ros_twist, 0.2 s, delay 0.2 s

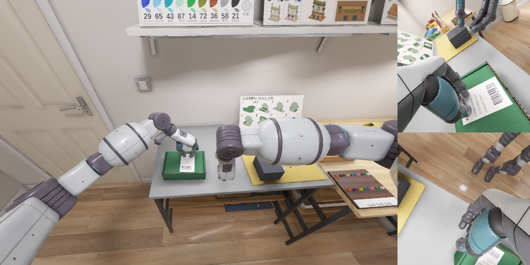R 537 -149 972, 75 -4 -66, -66 4 -75, 20, tips 21 38 154, 30 78 154, 6 78 155. L 658 17 899, 0 -1 -100, 2 100 -1, 15, tips 22 -40 153, 30 -76 155, 6 -76 154. Base. Camera 149 -6 1524, 74 -6 -67, -8 -100 0

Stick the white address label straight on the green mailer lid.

right_twist: {linear: {x: 0.000, y: 0.000, z: 0.000}, angular: {x: 0.00, y: 0.00, z: 0.00}}
right_gripper: {position: 0.020}
right_thumb: {thumb_x: 0.000, thumb_y: 0.000, thumb_z: 0.000}
right_index: {index_x: 0.000, index_y: 0.000, index_z: 0.000}
right_middle: {middle_x: 0.000, middle_y: 0.000, middle_z: 0.000}
left_twist: {linear: {x: -0.001, y: 0.002, z: -0.031}, angular: {x: 0.00, y: 0.00, z: 0.00}}
left_gripper: {position: 0.015}
left_thumb: {thumb_x: 0.000, thumb_y: 0.000, thumb_z: 0.000}
left_index: {index_x: 0.000, index_y: 0.000, index_z: 0.000}
left_middle: {middle_x: 0.000, middle_y: 0.000, middle_z: 0.000}
cmd_vel: {linear: {x: 0.000, y: 0.000}, angular: {z: 0.00}}
